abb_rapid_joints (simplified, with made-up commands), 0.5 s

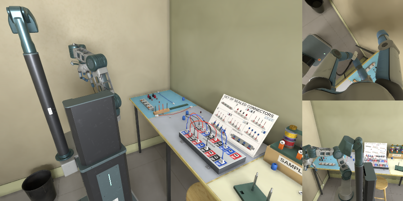R joints 91 -111 5 78 56 73 53, 454 -158 379, 33 -14 -93, -2 -99 14, 6, tips 0 -12 156, 97 0 156, 0 13 156, -97 0 156. Torso joints 593. Base. Camera -900 161 731, 76 -52 -40, -58 -81 -5
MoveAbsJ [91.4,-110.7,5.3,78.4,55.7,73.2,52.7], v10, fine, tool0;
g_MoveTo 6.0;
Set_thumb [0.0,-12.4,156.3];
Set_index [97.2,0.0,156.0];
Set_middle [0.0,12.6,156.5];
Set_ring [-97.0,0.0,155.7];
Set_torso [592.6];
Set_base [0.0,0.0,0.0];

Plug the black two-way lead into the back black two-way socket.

MoveAbsJ [91.8,-110.8,5.3,78.5,55.2,73.3,52.9], v150, fine, tool0;
g_MoveTo 0.0;
Set_thumb [0.0,8.6,143.4];
Set_index [97.1,0.0,156.1];
Set_middle [0.0,-19.2,133.6];
Set_ring [-97.1,0.0,155.6];
Set_base [-35.8,1.5,-5.6];
